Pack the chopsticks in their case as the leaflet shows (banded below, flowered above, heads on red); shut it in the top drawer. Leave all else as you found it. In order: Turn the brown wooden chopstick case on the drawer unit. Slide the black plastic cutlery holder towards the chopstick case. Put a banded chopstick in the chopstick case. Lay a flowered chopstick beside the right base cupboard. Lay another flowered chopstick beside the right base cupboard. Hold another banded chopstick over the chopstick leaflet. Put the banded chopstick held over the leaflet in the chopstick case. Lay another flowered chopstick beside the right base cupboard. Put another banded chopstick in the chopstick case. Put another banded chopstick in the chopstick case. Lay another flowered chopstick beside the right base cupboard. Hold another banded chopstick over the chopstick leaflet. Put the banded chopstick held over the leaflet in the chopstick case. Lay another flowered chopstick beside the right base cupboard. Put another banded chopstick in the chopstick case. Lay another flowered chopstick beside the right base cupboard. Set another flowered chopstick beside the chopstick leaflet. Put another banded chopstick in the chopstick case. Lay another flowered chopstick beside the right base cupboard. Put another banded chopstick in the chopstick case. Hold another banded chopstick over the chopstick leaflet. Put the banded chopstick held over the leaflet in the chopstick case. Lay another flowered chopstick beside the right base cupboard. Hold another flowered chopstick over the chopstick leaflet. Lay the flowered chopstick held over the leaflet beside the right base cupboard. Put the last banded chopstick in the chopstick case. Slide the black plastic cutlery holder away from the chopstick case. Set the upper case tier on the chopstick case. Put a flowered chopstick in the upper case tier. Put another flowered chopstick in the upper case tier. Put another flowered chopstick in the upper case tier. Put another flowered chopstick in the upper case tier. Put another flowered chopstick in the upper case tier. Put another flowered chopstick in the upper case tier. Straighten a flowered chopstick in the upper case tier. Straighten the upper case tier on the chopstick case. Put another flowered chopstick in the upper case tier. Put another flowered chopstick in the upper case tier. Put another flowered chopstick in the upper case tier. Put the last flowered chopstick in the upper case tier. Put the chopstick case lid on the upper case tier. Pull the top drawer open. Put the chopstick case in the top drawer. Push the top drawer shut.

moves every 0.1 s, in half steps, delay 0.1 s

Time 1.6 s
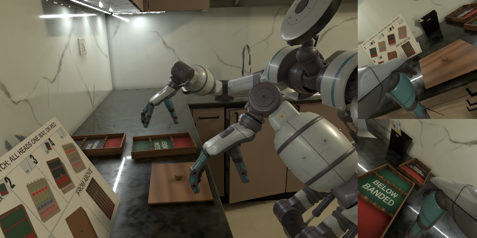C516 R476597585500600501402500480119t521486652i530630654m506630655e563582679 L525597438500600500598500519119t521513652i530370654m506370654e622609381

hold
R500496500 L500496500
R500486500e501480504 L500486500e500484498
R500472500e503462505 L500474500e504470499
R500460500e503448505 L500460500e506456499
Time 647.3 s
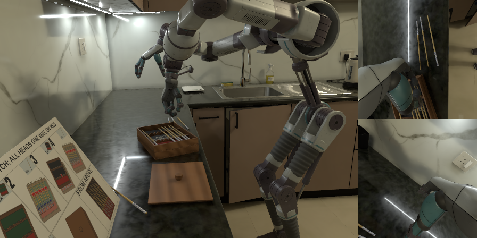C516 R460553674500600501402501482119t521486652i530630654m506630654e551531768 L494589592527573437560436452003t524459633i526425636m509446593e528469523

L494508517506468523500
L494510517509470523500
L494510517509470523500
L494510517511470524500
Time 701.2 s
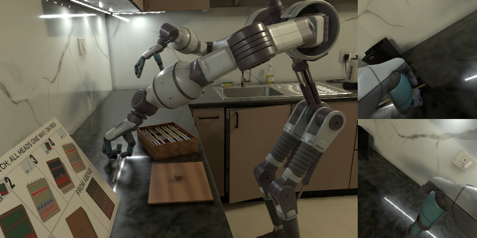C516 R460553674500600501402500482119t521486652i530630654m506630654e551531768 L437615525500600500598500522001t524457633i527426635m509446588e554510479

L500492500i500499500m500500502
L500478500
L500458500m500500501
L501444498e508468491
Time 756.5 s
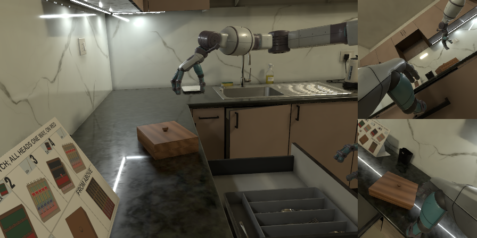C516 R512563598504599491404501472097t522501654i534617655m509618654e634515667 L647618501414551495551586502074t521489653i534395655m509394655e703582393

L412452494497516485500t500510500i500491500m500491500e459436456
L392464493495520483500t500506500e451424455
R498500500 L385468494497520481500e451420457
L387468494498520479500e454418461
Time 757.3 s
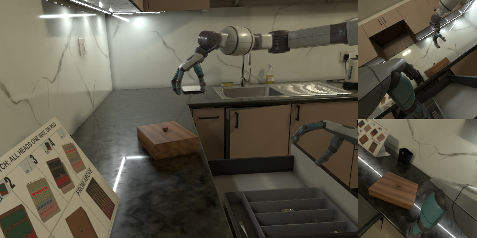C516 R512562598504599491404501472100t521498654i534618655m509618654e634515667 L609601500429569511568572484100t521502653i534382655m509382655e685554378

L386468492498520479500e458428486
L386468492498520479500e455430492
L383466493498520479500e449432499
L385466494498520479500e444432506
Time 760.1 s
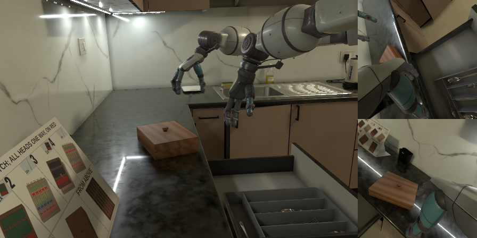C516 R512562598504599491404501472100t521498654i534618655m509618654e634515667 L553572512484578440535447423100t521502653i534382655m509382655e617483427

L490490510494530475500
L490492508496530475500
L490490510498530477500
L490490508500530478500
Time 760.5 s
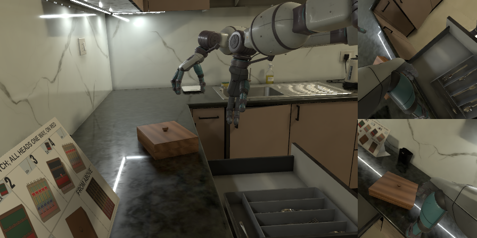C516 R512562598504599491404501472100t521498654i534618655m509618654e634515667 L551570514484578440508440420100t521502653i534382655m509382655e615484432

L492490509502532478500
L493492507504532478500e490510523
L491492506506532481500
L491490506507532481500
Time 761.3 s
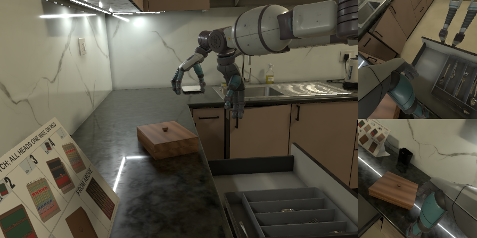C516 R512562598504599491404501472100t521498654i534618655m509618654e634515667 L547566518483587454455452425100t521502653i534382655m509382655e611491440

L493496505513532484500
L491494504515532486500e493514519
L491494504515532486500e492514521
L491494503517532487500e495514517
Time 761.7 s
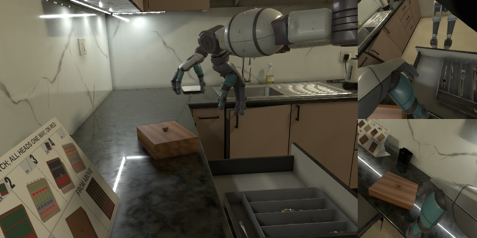C516 R512562598504599491404501472100t521498654i534618655m509618654e634515667 L546565519484593468433466434100t521502653i534382655m509382655e610496443

L491496504519530487500
L489494504519530487500
L491498504521530487500
L491496503520530489500
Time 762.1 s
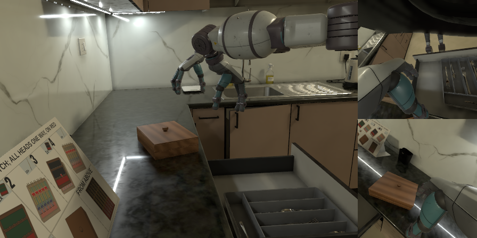C516 R512562598504599491404501472100t521498654i534618655m509618654e634515667 L544564521487598484417481448100t521502653i534382655m509382655e609499447

L491496503520528491500
L493498503520524491500
L493498503516520493500
L496498501511514496500
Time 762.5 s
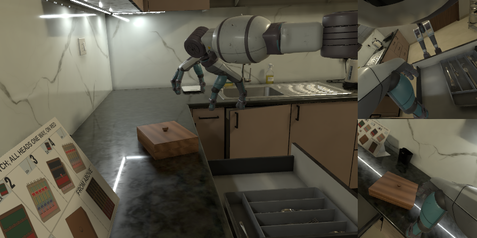C516 R512562598504599491404501472100t521498654i534618655m509618654e634515667 L542563522493600502407494464100t521502653i534382655m509382655e608504451

L498500502509510497500e499498506
L498500500504506499500
L498498502502504500500
L500500502
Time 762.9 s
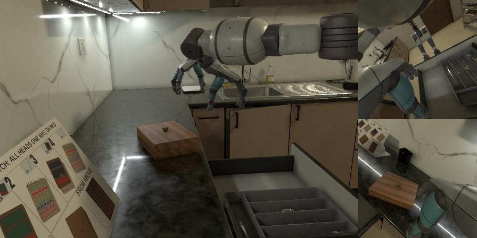C516 R512562598504599491404501472100t521498654i534618655m509618654e634515667 L542563523496599509404499471100t521502653i534382655m509382655e607504453

hold
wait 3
R500502500
hold
hold
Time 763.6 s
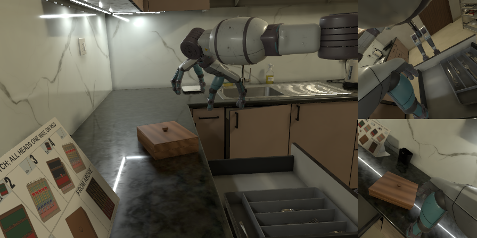C516 R512562598504599491404501472100t521498654i534618655m509618654e634515667 L542563523496599509404499472100t521502653i534382655m509382655e607504453

hold
hold
B508500500
B522500500
R494502499 B538499501
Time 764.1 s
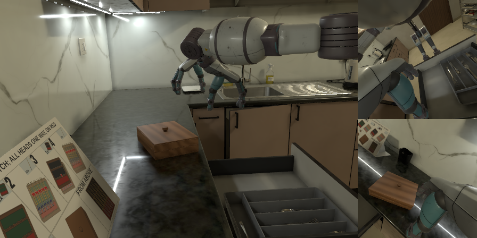C516 R512562598504599491404501472100t521498654i534618655m509618654e633515667 L541562523496599509404498472100t521502653i534382655m509382655e606504453

B550499501
B558499502
B560499501
B557499501
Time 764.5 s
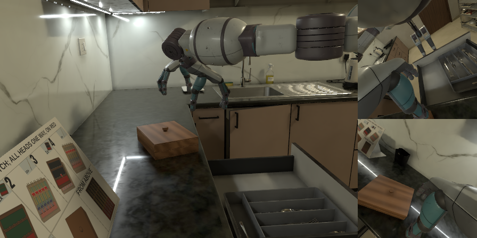C516 R492563597504599491404501472100t521498654i534618655m509618654e614515666 L522563522496599509404498472100t521502653i534382655m509382655e588504452

B549499501
B538499501
L506496499500500500500 B523499501
R506496501
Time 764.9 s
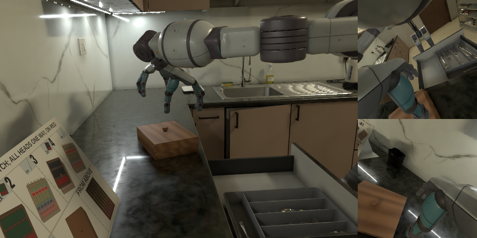C516 R470563596504599491404502472100t521498654i534618655m509618654e593515665 L500563521496599509404499471100t521502653i534382655m509382655e567504451

hold
hold
hold
hold
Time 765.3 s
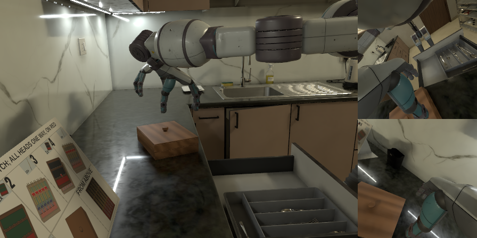C516 R469562596504599491404501472100t522498654i534618655m509618654e590515665 L500562521496599509404499471100t521502653i534382655m509382655e565504451

hold
hold
L502498500
hold
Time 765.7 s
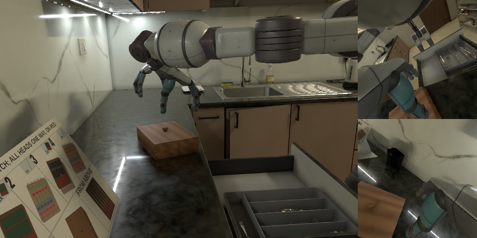C516 R468563596504599491404501472100t521498654i534618655m509618654e590515665 L499563520496599509404499471100t521502653i534382655m509382655e565504451

hold
hold
R498516500e499536496 L498514500e500548502
R500536500500500498500e496586489 L500534500500500498500e499612506
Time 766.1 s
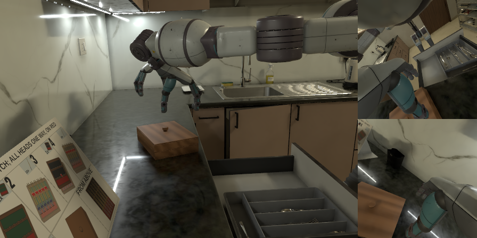C516 R469562596504599491404501472100t521498654i534618655m509618654e591515665 L499563520496599509404499471100t521502653i534382655m509382655e565504451

R502558500e495622485 L502556500e498652512
R500562500500500498500e495626483 L498562500e498638512
R498550500e495610483 L496550499e497594506
R500540500e495594483 L500540500e494560499
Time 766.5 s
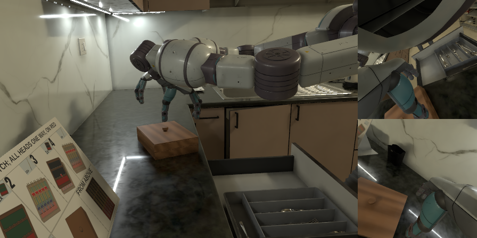C516 R469572596505599490404502472100t522498654i534618655m509618654e590536662 L499573520497599510404500472100t521502653i534382655m509382655e565530453

R500530500e495584483 L502530500e493544495
R500530498e493586480 L502530500e493540493
R500522500500500502500e492584478 L498524500e493538493
R498508500e494562478 L498508500500500502500e493520493
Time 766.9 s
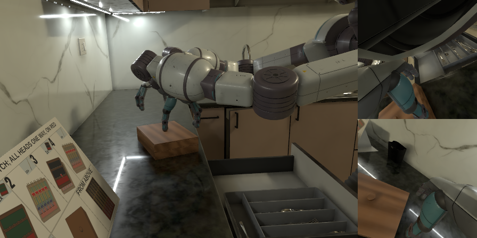C516 R469580596505599490404502472100t522498654i534618655m509618654e589555659 L500580520497599510404500471100t521502653i534382655m509382655e564541452

Re495528485 L498496500
hold
hold
hold
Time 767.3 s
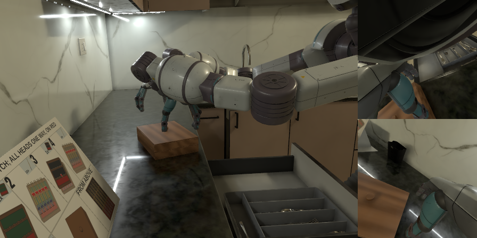C516 R468580596504599490404501472100t522498654i534618655m509618654e588563656 L499581520496599509404499472100t521502653i534382655m509382655e563543451

R500514500 L502512500
R502524500 L504522499e502502490
R502524500 L504524499e502496488
R502518500502500500500 L504516499e500492490
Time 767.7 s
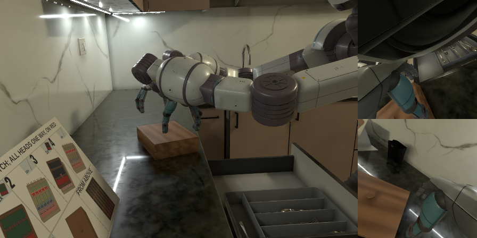C516 R469583596504599490404501472100t522498654i534618655m509618654e589564656 L500583520496599509404499471100t521502653i534382655m509382655e564544450

R500514498 L504510501e500492492
R502512498 L502510498e500490492
R500506500 Le499488494
R500504500 L500504500
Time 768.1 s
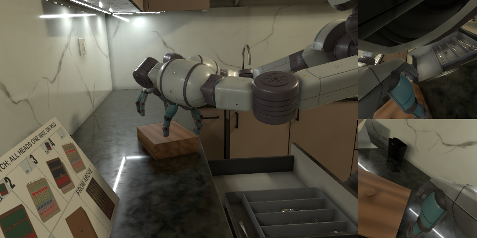C516 R469586595504600491404501472100t522498654i534618655m509618654e589566656 L500586520496599509404499472100t521502653i534382655m509382655e564542448

Le501492496
hold
hold
hold
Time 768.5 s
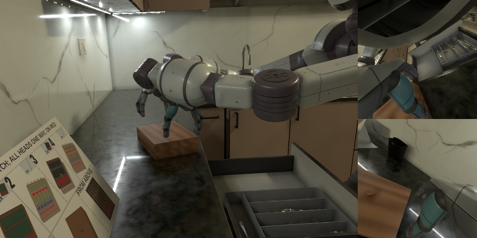C516 R469586595504600491404501472100t522498654i534618655m509618654e589566656 L500586520496599509404499471100t521502653i534382655m509382655e564540447

R494524497 L494524501e499498504
R489546496498498500500 L489548502500498498500e496496509
R491564494 L491564504e498508512
R496566497 L493564503
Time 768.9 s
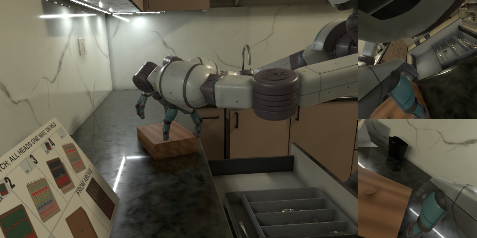C516 R468591595504599491404501471100t522498654i534618655m509618654e589567655 L500591520496599509404499471100t521502653i534382655m509382655e563540448

R500568498 L500564502
R502562498 L502562502
R503552494 L501554506
R503538493 L497540507
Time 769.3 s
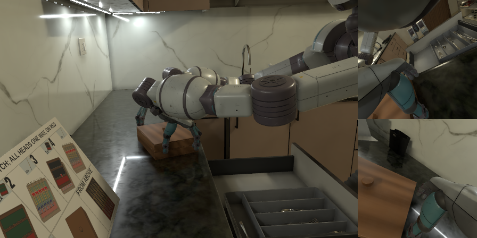C516 R468604594504599490404501471100t522498654i534618655m509618654e592573653 L499604521497599510404500470100t521502653i534382655m509382655e564545451

R504522489 L494520509
R507508487 L495506513
R507498485 L495502517
R507498485 L493502515e495492515
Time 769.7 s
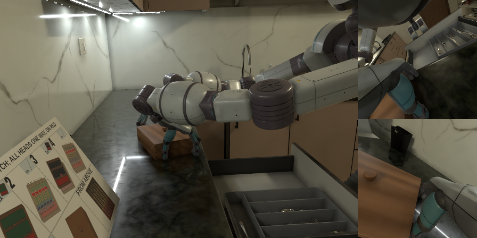C516 R469610592504599490404501471100t522498654i534618655m509618654e593575653 L498609523497599510404500471100t521502653i534382655m509382655e564548454

R505500485 L493500515
R507500483 L493500515
R505500483t504499500 L495502513m498500500
Rt506499500i503500500 Lt495501499
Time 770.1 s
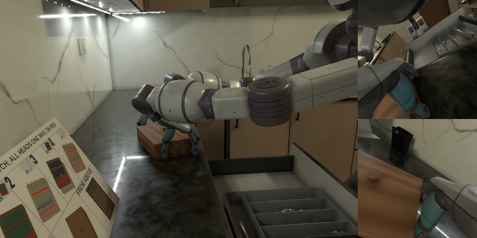C516 R470609591504599490404501471099t517499653i531618655m509618654e593576653 L497609525497600509404500471099t525501654i534382655m512381655e563546457

Rt508498500 Lt494502499m496501500
Rt509498500i504500500 Lt493502499
R505500487t510498500i505500500 L498500510t492503499m495502500
R505496487t511497500 L498496510t491503499
R505488487t512497500i506500500 L498490510t490503499m494502500
R505482487t513497500 L498482512t489503499m493502500
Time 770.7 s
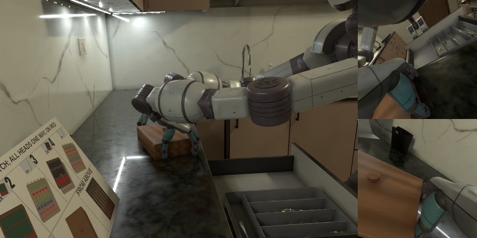C516 R470609591504599490404501471098t517499653i531618654m509618654e593576653 L497609525497600509404500471099t525501654i534382655m512381654e563547457

R505476485t513496500i506500500 L498474512t489503498m493503500
R507470485 L498468512t489503498
R507466483t513496499i506500500 L500464512t488504498m493503500
R505468483t513496499 L499464514t488504498
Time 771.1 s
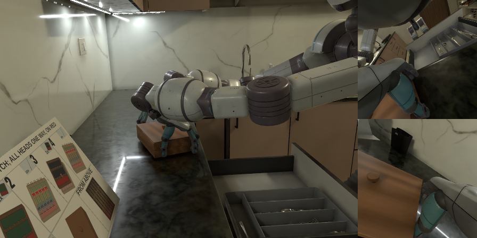C516 R469606591504599490404501471099t519499653i533618654m509618654e592575653 L496607525497600509404500471099t524501653i534382655m511381654e563545456

R505472483t514496499 L497466514
R505478483 L497472514t488503498m493503500
R507482483t514496500i506500500 L497478514
R508488481 L499484514t487504498
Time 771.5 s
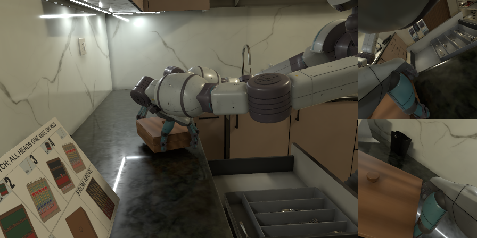C516 R469601591504599491404501471099t520498653i533618654m509618654e591573653 L496602525497600509404500471100t523502653i534382655m510381654e562543456

hold
Rt514496500
hold
Lt487503498
hold
Rt514496500 Lm494503499 B499500500
Rt515496500 Lt487503498 B497499500
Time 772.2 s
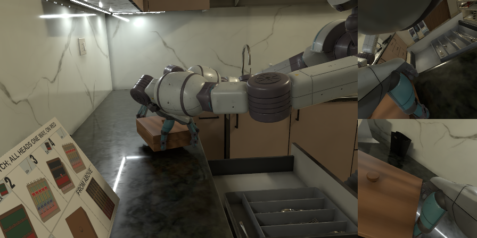C516 R469600591504599491404501471100t521498653i534618654m509618654e591573653 L497601525497600509404500471100t522502653i534382655m509382655e562543456

B496499500
L499490516 B495499500
Lt487503498 B494499500
Lt486503498m493503500 B493498500
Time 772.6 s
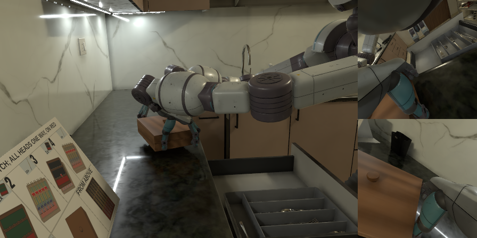C516 R471600592504599491404501471101t521497653i534618654m509618654e593573654 L498601525497600509404500471100t522503653i534382655m509382654e564543456

B493498500
Lt486502498 B492498500
B491498500
B490498500
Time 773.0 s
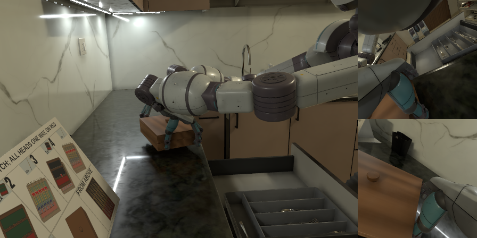C516 R474600593504599491404501471101t521497653i534618654m509618654e595573655 L501601526497600509404500471100t521503653i534382655m509382654e567543457

Ri506499501 B490498500
Rt515497499 B490498500
Lm494502501 B489498500
Rt509498500i503500500 B489498500
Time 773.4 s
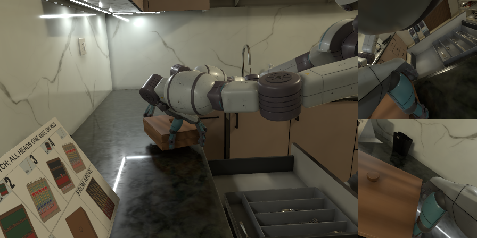C516 R478600594504599491404501471101t521497653i534618655m509618654e600573656 L505601527497600509404500471100t521503653i534382655m509382654e571543458

Rt503504501i501498500m500497500 B489498500
Rt501508501i500497500m500496500 Lt487502497m494503500 B489497500
Rt503507501 B489497500
Rt505504501m500499500 B490498500
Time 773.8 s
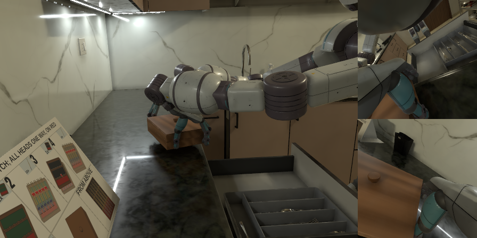C516 R482600594504599490404501471097t516500653i531619655m509616654e604573657 L509601528497600509404500471100t521503653i534382655m508382655e575543459

Rt507501501i504496501m500501500 B490498499
Rt507499501i504497501m500502500 Lm496502500 B490498499
Rt507498500 B491498500
Lt489501499 B492498500
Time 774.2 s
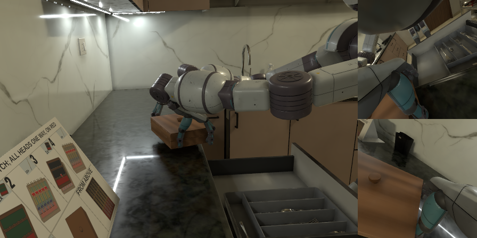C516 R487600596505599490404502472096t514502653i529620654m509616654e608573658 L514601530497600509404500471100t520503652i534382655m508382655e579543461

Rt507498500m500501500 Lm497502499 B493498500
B493499500
Ri505498500 B494499500
Rt507498501m500501500 Lt489502499 B495499500
